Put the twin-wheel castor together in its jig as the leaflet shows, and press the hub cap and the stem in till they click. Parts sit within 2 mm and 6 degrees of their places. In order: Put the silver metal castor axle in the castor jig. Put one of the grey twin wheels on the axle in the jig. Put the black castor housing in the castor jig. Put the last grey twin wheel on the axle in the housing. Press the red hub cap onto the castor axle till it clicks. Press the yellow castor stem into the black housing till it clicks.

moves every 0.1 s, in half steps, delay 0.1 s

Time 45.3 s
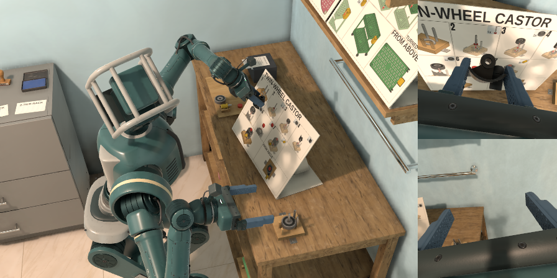C543 R522752457595516526528487405110e459813415 L533792607562577513519501402051e467770667

L531524394
L532530395
L533534397e582492416
L531538398498500501500e573496411
L529540399e565500408
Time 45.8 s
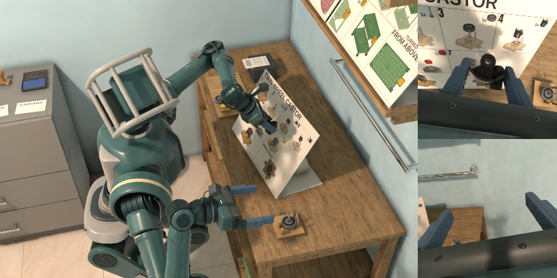C543 R522752457595517526528487405110e459813415 L542799579562577513520501402051e492766648

L530544401e558508406
L530546401499500498500e552516407
L529548403
L529550403
L529552403499500498500
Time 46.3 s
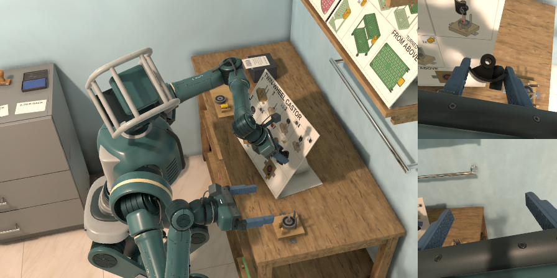C543 R522752457595516526528487405110e459813415 L550811553562577513521501402051e507768623

L529554403
L527556404
L526556407
L524550416
L520542429
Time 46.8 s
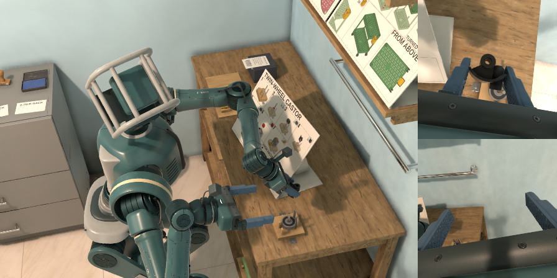C543 R522752456595517526528487405110e459813415 L557827527562577514521501402051e513778593

L515532448
L511522465
L506510484
hold
hold
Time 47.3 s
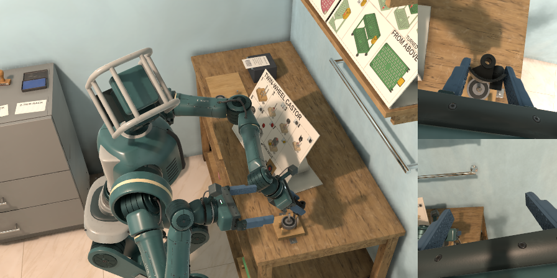C543 R522752457595516526528487405110e459813415 L559832518563577513521500402051e512781584

hold
hold
L486500497
L469502493
L455504491
L453510491500500500500
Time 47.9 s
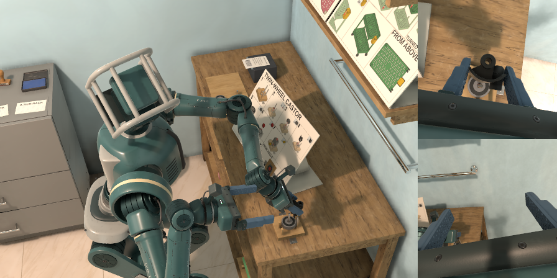C543 R522752457595516526528487405110e459813415 L557832518563577513520500402051e512781585

L466520492
L483528496
L496528500
L500526500
L500526500
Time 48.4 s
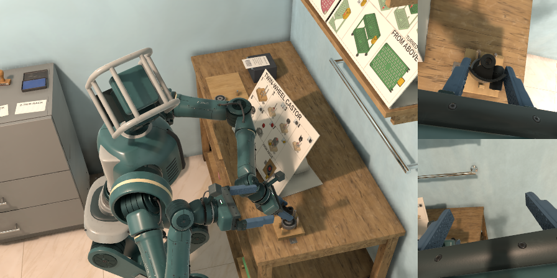C543 R522752457595516526528487405110e459813415 L549837516563577513520500402051e512785583

L500530500
L500534500
L502536499
L502530499
L500522500
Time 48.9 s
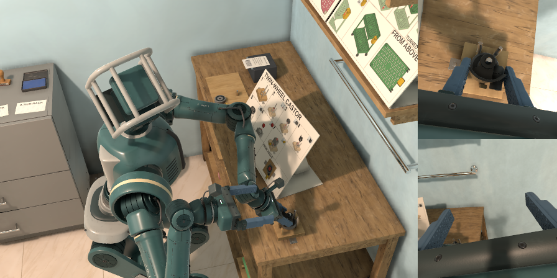C543 R522752457595516526528487405110e459813415 L550846516563577513520500402051e511789582

hold
L501504502
hold
hold
hold
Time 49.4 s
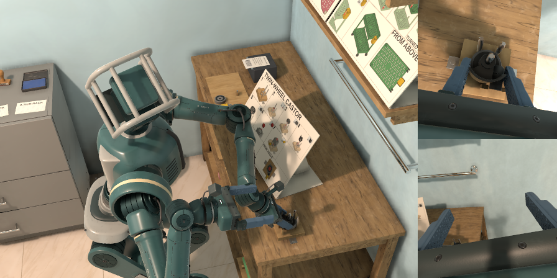C543 R522752457595516526528487405110e459813415 L549848516563577513520500402051e511790583

L502500499500500500512
hold
hold
hold
hold
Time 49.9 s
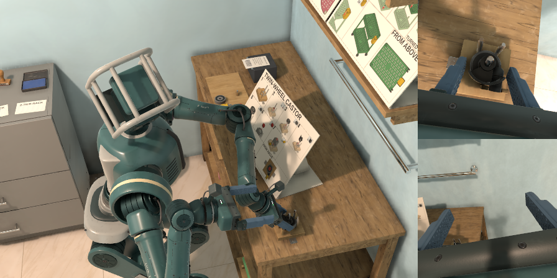C543 R522752457595516526528487405110e459813415 L550848516563577513520500402063e511790583

hold
L500484500
L499466503
L499442509
L498428520e507454523
L496426547
L493436577
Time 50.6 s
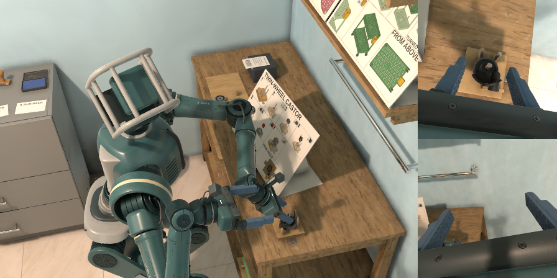C543 R522752456595516526528487405110e459813415 L549835519563577513520500402063e512781588

L493448596
L491456603500498500500
L488462605500496500500
L486466606501494502500
L487468608501494502500
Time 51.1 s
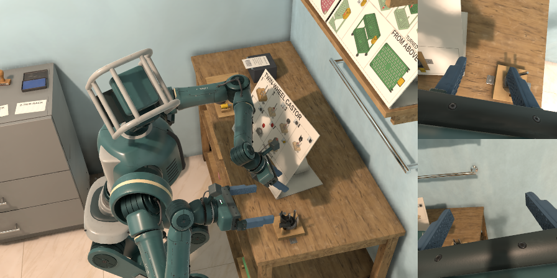C543 R522752457595516526528487405110e459813415 L547823541563577513521499402063e512776609

L485472608501494502500e466478601
L483472609501492502500
L483470609501490502500
L480472608501488502500
L480472608501486502500
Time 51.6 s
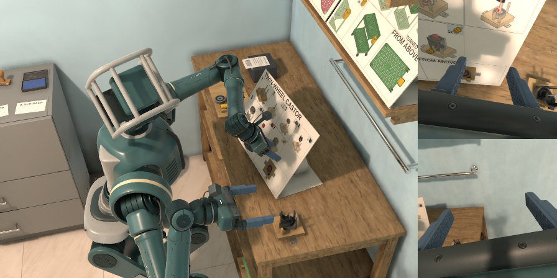C543 R522752457595516526528487405110e459813415 L543815569561577516527499404063e502771635

L478470607501484502500
L476470608501482502503
L475470606501480502500e426492572
L473472607499478503500
L471472606501478502500
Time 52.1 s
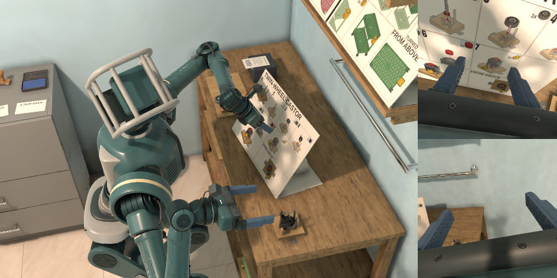C543 R522752457595516526528487405110e459813415 L536808597557578525540499409066e485770656

L469474606501476502500
L467476607500474500500
L462478607500472500500
L458482607501470502500
L457486605501470502500
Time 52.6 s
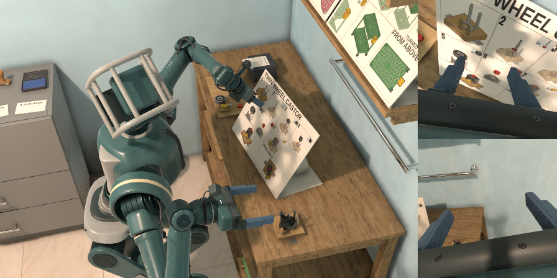C543 R522752457595516526528487405110e459813415 L526800628549579537561499421066e460774671

L455494605500470500500
L450504603500470500503
L449518600500468500500
L450530597501468502500
L452544592503470501500
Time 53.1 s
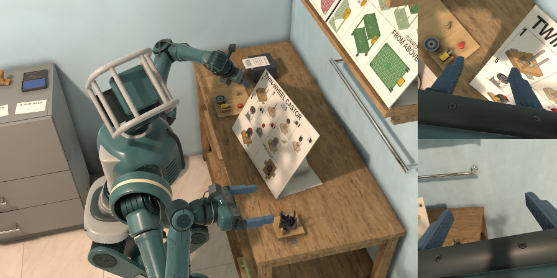C543 R522752457595516526528487405110e459813415 L515801652538579547579499438069e442779675

L454556587502470499500e422524496
L457568579500472500500e430520493
L461574573500474500500e438518491
L466580569500476500500
L469586565500478500500
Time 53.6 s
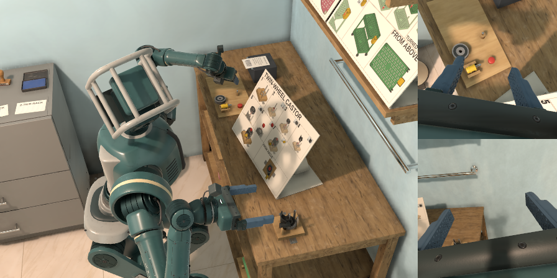C543 R522752457595516526528487405110e459813415 L503816674524579556592500461069e422784674

L472588564500482500500
L475588558500486500500
L479582552500490500500
L484570544500494500500e492502497
L491550530500496500500e497506499
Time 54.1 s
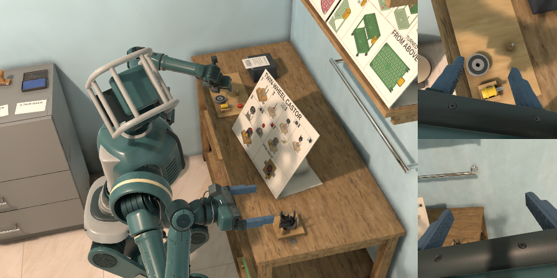C543 R522752457595516526528487405110e459813415 L496839690515579559597500475069e415784672

L495532519
L498516510
hold
hold
hold
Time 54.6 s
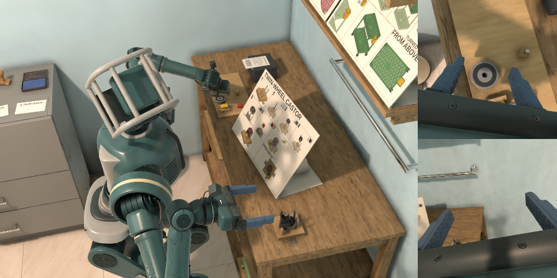C543 R522752457595516526528487405110e459813416 L494846695514579560597500477069e415784672

L501510497
L502522499
L502530499
L500532500
L500528500
L500522500
